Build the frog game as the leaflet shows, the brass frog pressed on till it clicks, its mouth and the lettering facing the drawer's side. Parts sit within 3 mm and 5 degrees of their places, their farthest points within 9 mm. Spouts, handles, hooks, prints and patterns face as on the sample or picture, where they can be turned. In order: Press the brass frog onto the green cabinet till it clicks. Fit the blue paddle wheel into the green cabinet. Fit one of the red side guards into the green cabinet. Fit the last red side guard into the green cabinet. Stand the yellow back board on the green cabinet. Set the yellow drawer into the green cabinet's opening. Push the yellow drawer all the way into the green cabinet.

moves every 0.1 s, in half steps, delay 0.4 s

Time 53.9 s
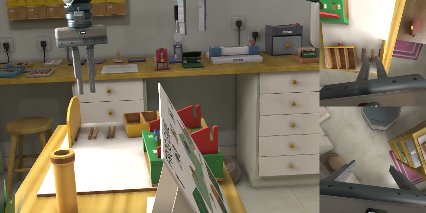C514 R533539673500600500442500418128e603481720 L447564551501600500402501479021e507460502

hold
hold
L503510500501500502500
L503526500502500503500
L502550499
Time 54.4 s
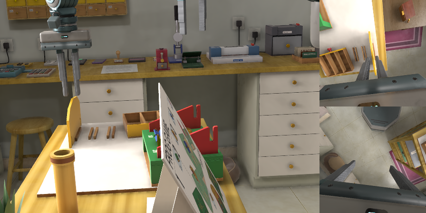C514 R533539673500600500442500418128e603481720 L440566555501600500400501496021e503464509

L502562499
L503556500
L503542500
L503520500
hold
hold
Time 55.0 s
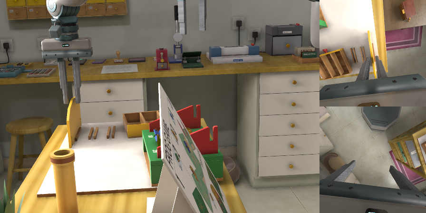C514 R533539673500600500442500418128e603481720 L440574555500600501400500496021e502467510

hold
L503498500498500501480
hold
hold
hold
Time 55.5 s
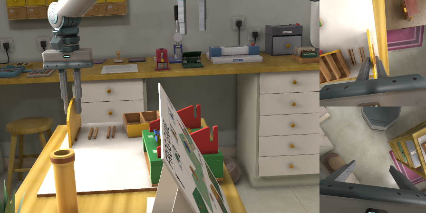C514 R533539673500600500442500418128e603481721 L440579555499600501400499496021e501470511

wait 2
L503484500
L504466499
L511432495
L522406487
L544394472500500500500
L565396457e547444428
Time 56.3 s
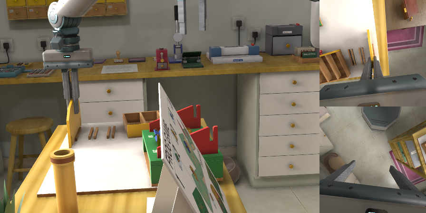C514 R533539673500600500442500418128e603481720 L440579555499600500400499496006e501470511

L585412443500498497500
L596426435
L604444429499498498500
L608456427499498498500
L603468430
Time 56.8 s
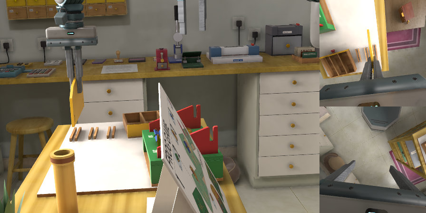C514 R533539673500600500442500418128e603481721 L447560550498600500400498496006e510458496

L594476436499498498500e562560398
L583482444498498497500
L565488457
L550492467498498497500
L540494474499498498500
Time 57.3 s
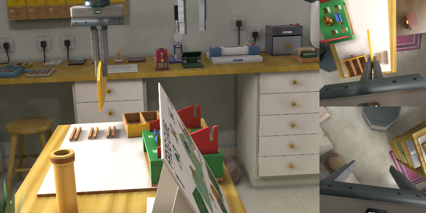C514 R533539673500600500442500418128e603482720 L466550536498600501400498494006e523459475

L536494475e521550471
L536494478e522534475
L537494476e525500480
L547492469e541444481
L565490457e563406478
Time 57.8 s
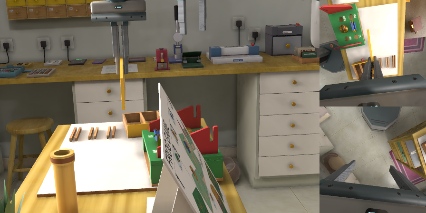C514 R533539673500600500442500418128e603482721 L479548527499600500400499493006e532474460

L579490445500498500500e582390477
L593490435
L603490428499496498500
L610492423
L614494422499496498500
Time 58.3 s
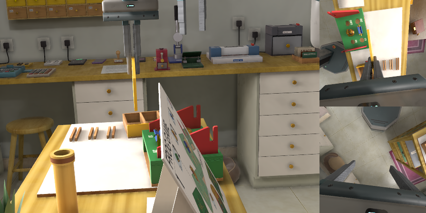C514 R533539673500600500442500418128e603482721 L489547520499600500400499493006e545464454

L611500425
L604504429
L580512444499498498500
L554516462
L531512481
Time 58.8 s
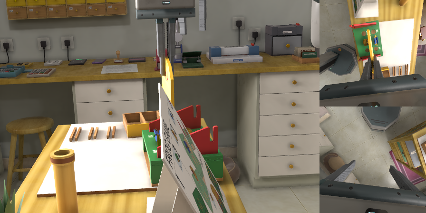C514 R533539673500600500442500418128e603482720 L508546506499600500400499491006e565448450

L513506494
hold
L503498500500500500500
hold
hold
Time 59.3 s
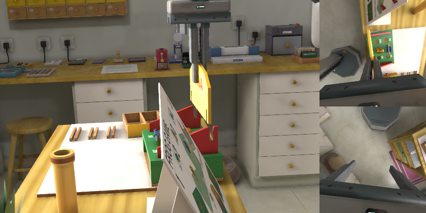C514 R533539673500600500442500418128e603482720 L524548495500600500401500489006e583442448

L506502501
L506508501500498500500
L507516503
L504524502
L504534502
L503540500
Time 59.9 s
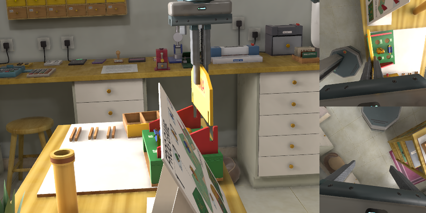C514 R533539673500600500442500418128e603482720 L524549495500600500401500489006e583442448

L503540500
L503536500
L503532500
L503532500
L502530499
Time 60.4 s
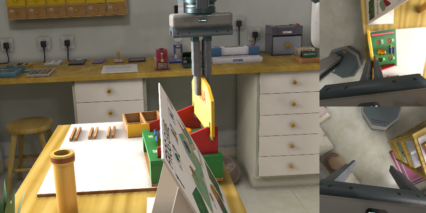C514 R533539673500600500442500418128e603482720 L525557495500600500401500488006e579444447

L503526500
L503516500
L503506500
hold
hold
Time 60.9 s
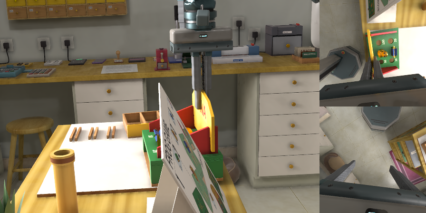C514 R533539673500600500442500418128e603482720 L525564495500600500401500488006e575447447

hold
L502500499500500500512
hold
hold
hold
L503490500
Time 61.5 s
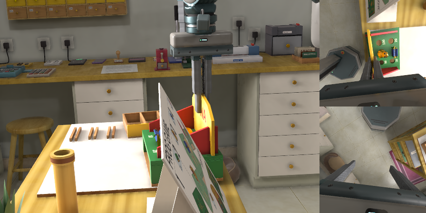C514 R533539673500600500442500418128e603482720 L525565495500600500401500488006e574448447

L503476500
L503454500
L503426500e537476504
L494412509
L476416522
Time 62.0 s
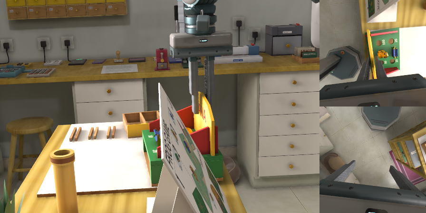C514 R533539673500600500442500418128e603482720 L524565495500600501401500488018e574447447

L451444542500498500500
L426488562
L414528575500498500503
L412556584502498499500
L423566588
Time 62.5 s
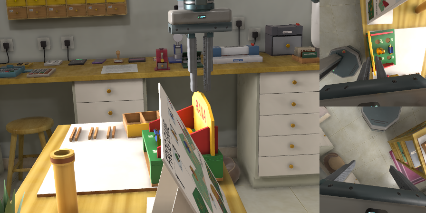C514 R534539673500600500442500418128e603482720 L522550497500600500401500488018e578443448

L433570596501496502500
L444570601
L450568603500496503500
L459568605
L464568606501496502500e417724559
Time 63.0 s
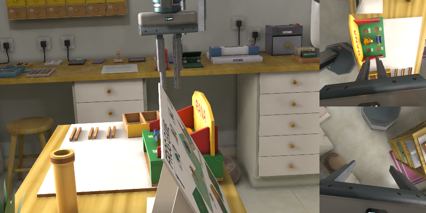C514 R533539673500600500442500418128e603482720 L506556511501600500401501487021e556456450

L468566608e426704576
L472564610e434672590
L478558604
L485546584498498501500
L490530556
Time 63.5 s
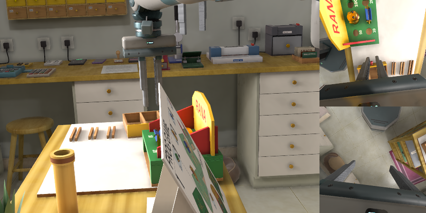C514 R533539673500600500442500418128e603482720 L494573535501600500401501484021e530504461

L498514528
hold
hold
hold
hold
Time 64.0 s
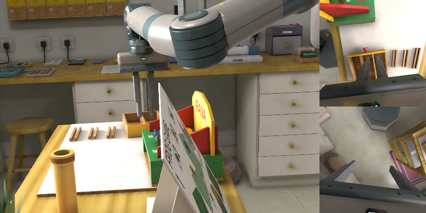C514 R533539673500600500442500418128e603482720 L490583553501600500401501483021e522523475

L500508497
L500522497500502503500
L500538497
L502548499
L502546499
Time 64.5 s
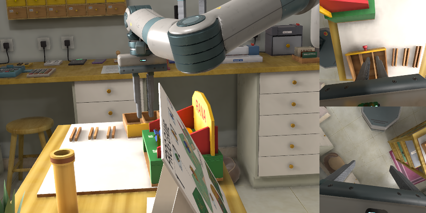C514 R533539673500600500442500418128e603482720 L490584554500600500402500483021e522524476

L503536500
L501518502
hold
L503500500
L503498500500500500479
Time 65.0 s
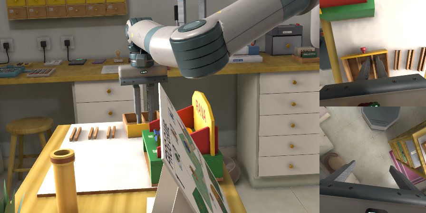C514 R533539673500600500442500418128e603482720 L489593554500600500401500484021e523527476

hold
hold
hold
hold
hold
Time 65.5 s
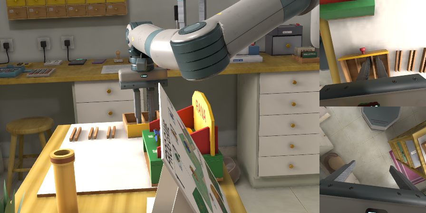C514 R533539673500600500442500418128e603482720 L489595554500600500401500484004e523528476

L503482500
L502464499
L499430496500502500500
L494402492500506500500
L485380482500516500500
L472376471500528500500
L455388453502546499500
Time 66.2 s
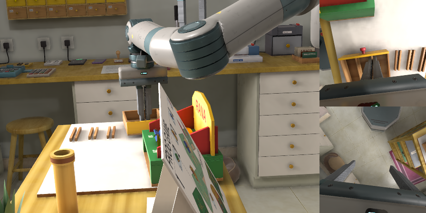C514 R533539673500600500442500418128e603482720 L489592554500600500401499484004e523527476

L440406435502560499500
L426430420500574500500
L422448406501584502500
L426460395500590503500
L435464387500594503500
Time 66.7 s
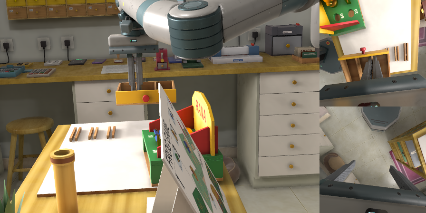C514 R533539673500600500442500418128e603482720 L484568548500600500400500503004e521517474

L452464380500594503500
L466468375498594501500
L481480372498590501500
L491500376500586500500
L497540392500574500500
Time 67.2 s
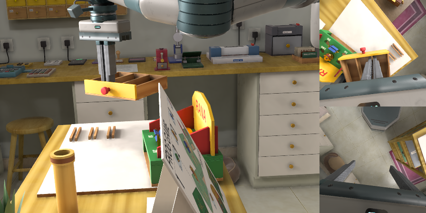C514 R533539673500600500442500418128e603482721 L467558524500600501426500567004e526504464

L499576415500558500500
L500608441500540500500
L501622463498526501500
L503626480498514501500
L504618492
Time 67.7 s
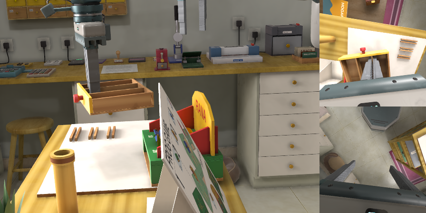C514 R534539673500600500442500418128e603482721 L464559501500600501472500596004e535490456

L503594498
L502564499
L503532500
L503510500
L503498500500500500500
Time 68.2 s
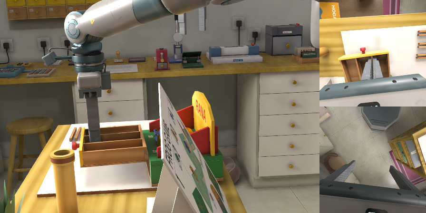C514 R533539673500600500442500418128e603482721 L463585494500600500488500599004e535491456

hold
hold
L508496501500502500500
L517498503
L525498504
L532496504
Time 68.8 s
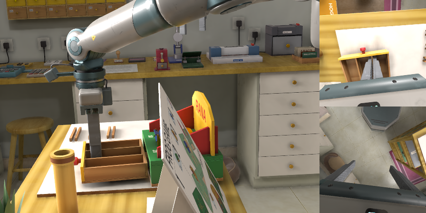C514 R533539673500600500442500418128e603482721 L463592494500600500488500599004e534495457

L545496505
L559496507
L571496507
L576496508
L573496507
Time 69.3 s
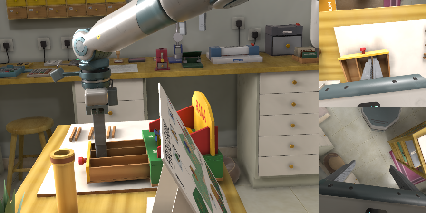C514 R533539673500600500442500418128e603482721 L468592495500600500489500599004e536491455

L565498508
L553500506
L541502506
L525500504
hold
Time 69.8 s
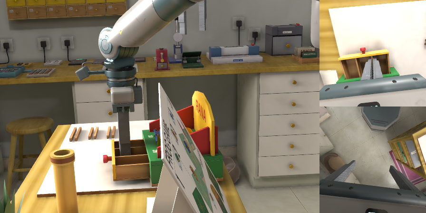C514 R533539673500600500442500418128e603482721 L481592496499600500489500599004e539481453

L506498501
hold
hold
L503498500500500500512
hold
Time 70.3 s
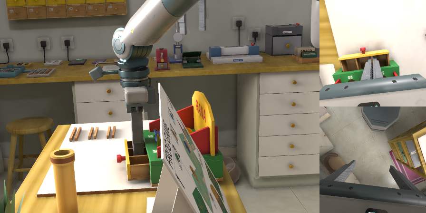C514 R533539673500600500442500418128e603482720 L487593497500600500489500599004e541476453

hold
L502498499
L502492499
L502478499
L502460499
L502440499
L488440494e512482496
L466454483e502504499
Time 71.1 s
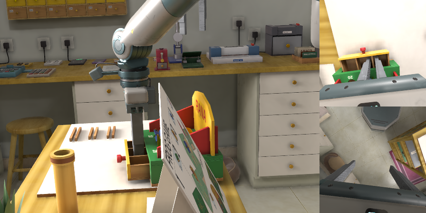C514 R533539673500600500442500418128e603482720 L487593497500600500489500599016e541476453

L440476471e490532500
L424492461
L425508462500500500484
L441528468
L465542481
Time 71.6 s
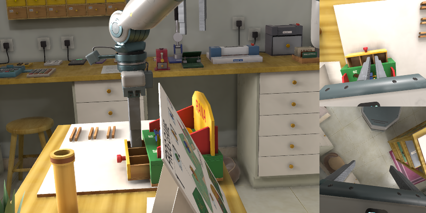C514 R534539673500600500442500418128e603482720 L485583496500600500489500599016e544472452

L489552491
L506544498
L521526502
L535508505
L546498507
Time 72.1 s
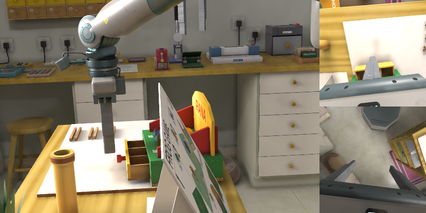C514 R533539673500600500442500418128e603482721 L471587489501600500489500599000e539484454

L553496506
L553496506
L549498504
L539498504
L528498502
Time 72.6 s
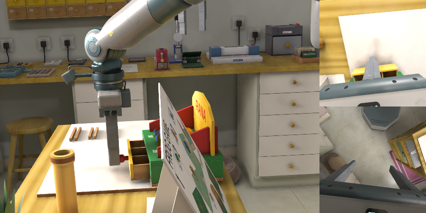C514 R533539673500600500442500418128e603482721 L475592489500600500489500599000e539482453

hold
hold
hold
L492492499
L480484497
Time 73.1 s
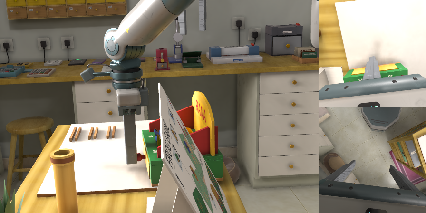C514 R533539673500600500442500418128e603482720 L484592490500600500489500599000e542475453

L473456497
L477430499
L483398500
L487380499500500500540
L492368499500500500540
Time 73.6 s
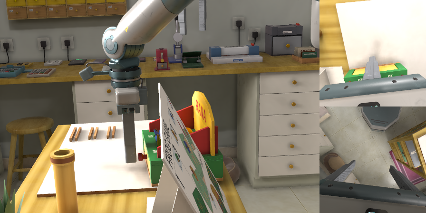C514 R533539673500600500442500418128e603482720 L482590490500600500489500599000e542475453

L493368497500500500540
L492372499500500500540
L492382499502500499537
L494406499
L498434501
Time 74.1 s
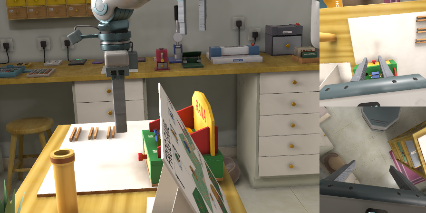C514 R533539673500600500442500418128e603482721 L479569490500600500489500599052e546467452

L500464500500500500500
hold
hold
hold
hold
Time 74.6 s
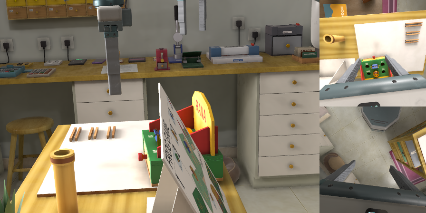C514 R533539673500600500442500418128e603482720 L477547490500600501489499599090e551460452

hold
hold
hold
hold
hold
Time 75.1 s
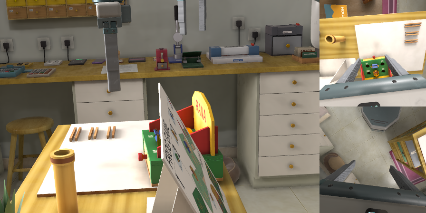C514 R533539673500600500442500418128e603482720 L477547489500600500489500599090e551460452

hold
hold
hold
hold
hold
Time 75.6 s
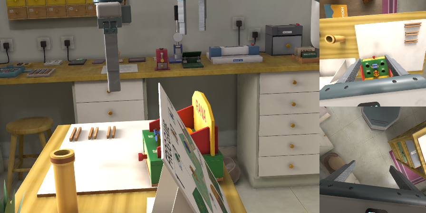C514 R533539673500600500442500418128e603482720 L477547489500600500489500599090e551460452

done
